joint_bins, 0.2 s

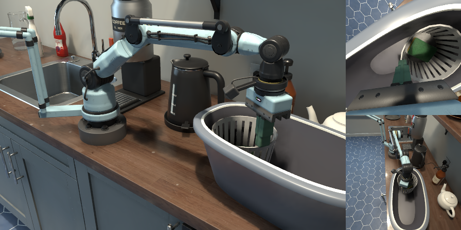R joints -48 52 87 0 90 -60, 366 405 165, 0 0 -100, -95 -31 0, 0. Camera 1012 140 572, -89 8 -45, 10 100 -1

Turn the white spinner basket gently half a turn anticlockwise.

119 140 119 128 128 66 3
